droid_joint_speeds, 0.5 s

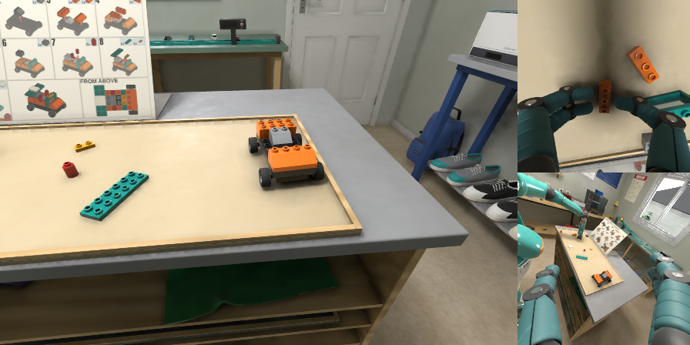R joints 11 56 53 139 124 -74 53, 290 -242 407, 45 86 -23, 84 -33 43, 126, tips 0 -75 146, 12 74 147, -12 74 147. L joints 52 78 -51 70 -91 77 85, 467 544 30, -1 0 -100, 13 99 0, 26, tips 0 22 130, 12 -21 130, -12 -21 130. Torso joints 472. Base. Head 5 35. Camera 195 8 239, 81 7 -58, 9 -100 0

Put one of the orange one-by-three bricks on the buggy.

[0.00, 0.00, 0.00, 0.00, 0.00, 0.00, 0.00, 0.00, 0.000, 0.000, 0.000, 0.000, 0.000, 0.000, 0.000, 0.000, 0.000, -0.01, -0.01, 0.00, -0.01, -0.01, -0.02, 0.00, 0.83, 0.000, -0.007, 0.000, 0.000, 0.008, 0.000, 0.000, 0.008, 0.000, 0.000, 0.000, 0.000, 0.000, 0.00, 0.00]
